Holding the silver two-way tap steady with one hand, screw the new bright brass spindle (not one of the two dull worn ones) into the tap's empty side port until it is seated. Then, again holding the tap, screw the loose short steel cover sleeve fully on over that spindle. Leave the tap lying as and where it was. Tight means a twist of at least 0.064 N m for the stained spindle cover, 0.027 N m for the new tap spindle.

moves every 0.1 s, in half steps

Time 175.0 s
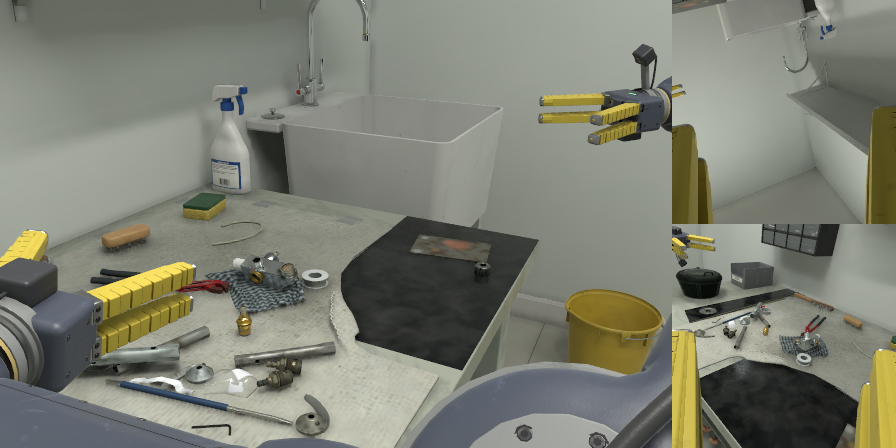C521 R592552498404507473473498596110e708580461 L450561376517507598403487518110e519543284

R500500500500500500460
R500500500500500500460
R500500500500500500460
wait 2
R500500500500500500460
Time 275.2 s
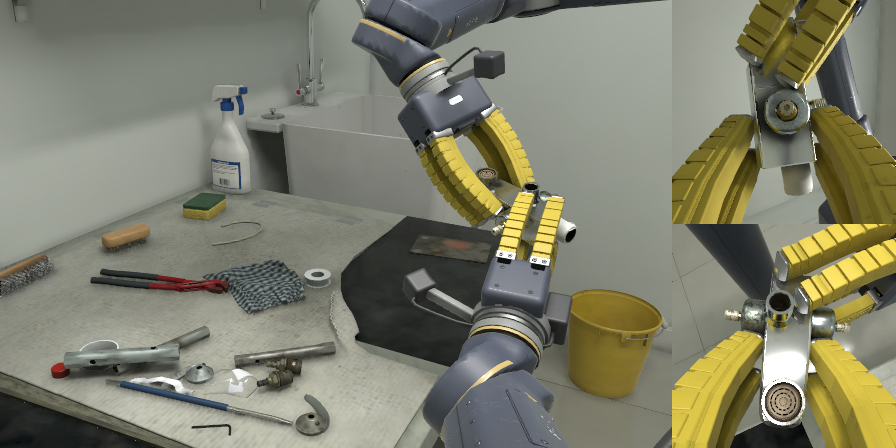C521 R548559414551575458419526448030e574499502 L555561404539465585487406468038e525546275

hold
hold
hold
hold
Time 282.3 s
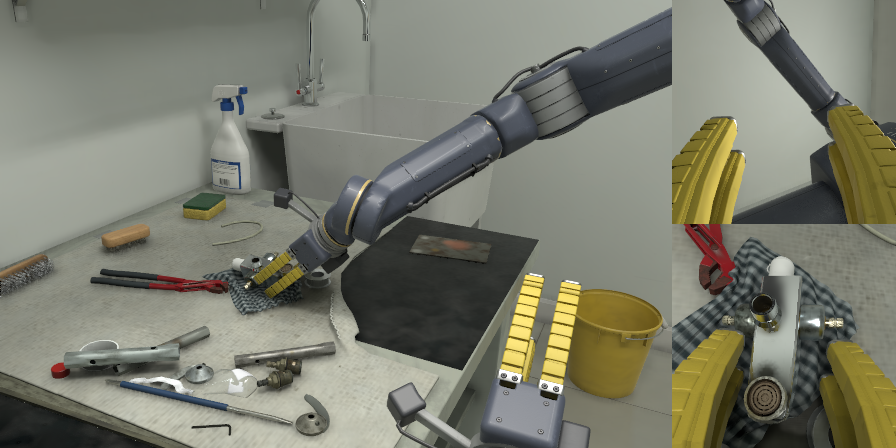C521 R476618491442567546552487584060e584543492 L549572373539465585487406467065e533539256

R504478493e500486510
R509468488
R514460483
R522454477
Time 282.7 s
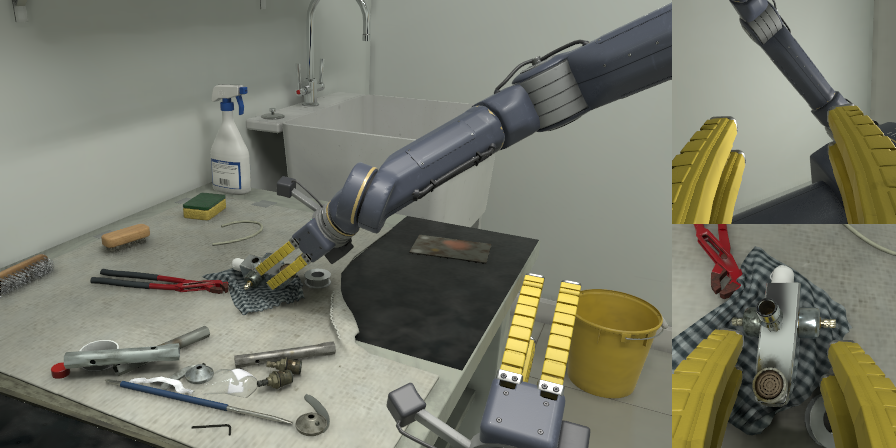C521 R478611488442567546552487584060e585540495 L549572373539465585487406467065e533539256

R529448472
R534446471
R537448468
R534456471
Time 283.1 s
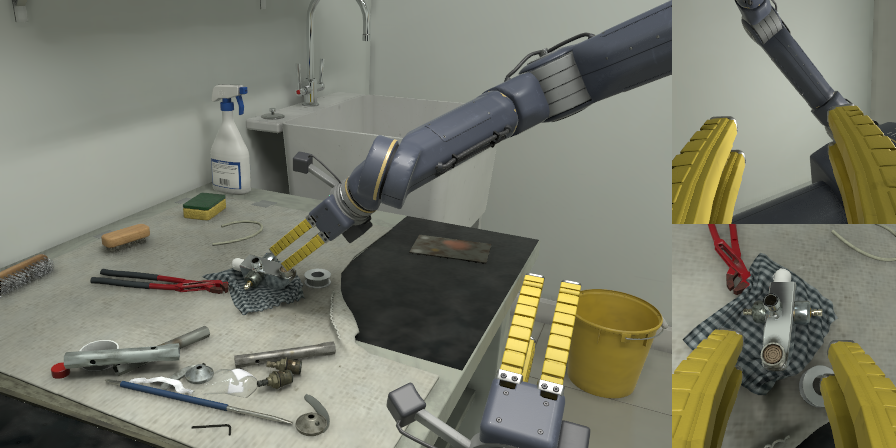C521 R484601482442567546552487584060e589538501 L549572373539465585487406467065e533539256

R526468479
R515482489
hold
hold
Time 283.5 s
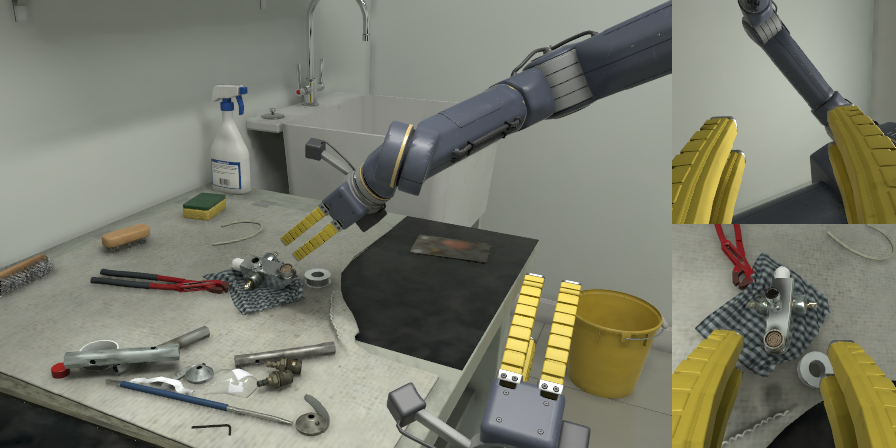C521 R489595479442567546552487584060e591538503 L549572373539465585487406467065e533539256

hold
hold
hold
hold
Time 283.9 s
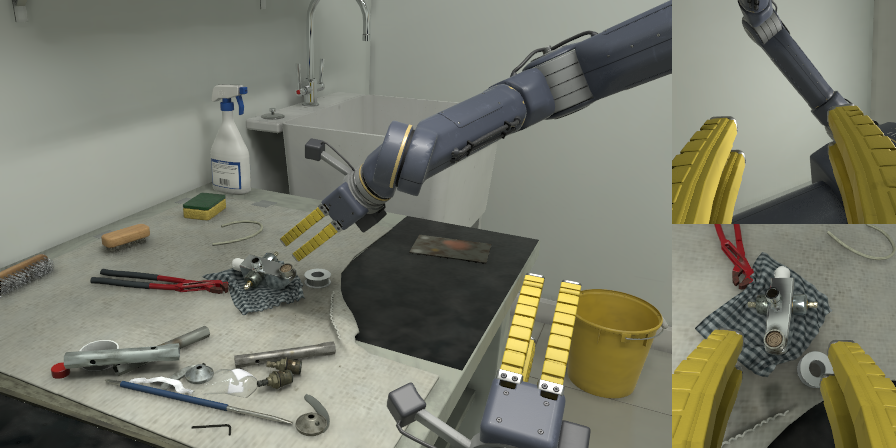C521 R489595479442567547552486584060e591538502 L549572373539465585487406467065e533539256

hold
hold
hold
hold
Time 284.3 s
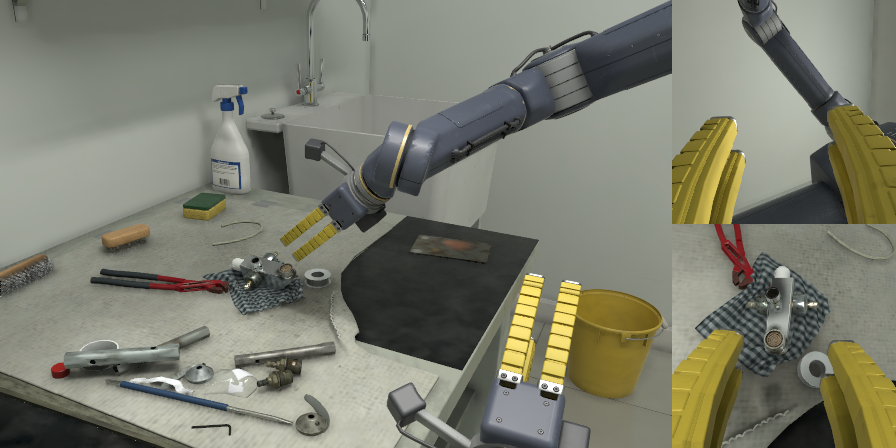C521 R489595479442567547552486584060e591538502 L549572373539465585487406467065e533539256

done
